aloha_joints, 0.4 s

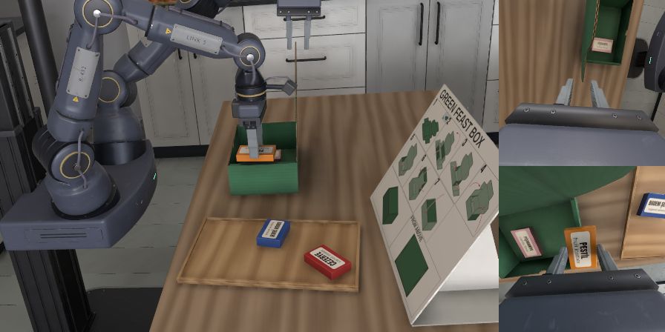R joints -40 33 -35 88 -2 67 15, 486 -134 125, 0 0 -100, -8 -100 0, 54. L joints 1 49 41 30 -35 111 -70, 586 163 274, -6 -26 -96, -100 -3 7, 32. Torso joints 414. Base. Camera 616 -1375 699, -11 89 -45, 99 8 -8
[0.018, 0.851, 0.720, 0.527, -0.615, 1.943, -1.214, 0.29, -0.704, 0.578, -0.605, 1.543, -0.033, 1.164, 0.260, 0.49, 0.414, 0.000, 0.000, 0.000]

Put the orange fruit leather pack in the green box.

[0.018, 0.850, 0.721, 0.528, -0.615, 1.942, -1.214, 0.29, -0.777, 0.678, -0.534, 1.462, -0.004, 1.191, 0.334, 0.47, 0.414, 0.000, 0.000, 0.000]
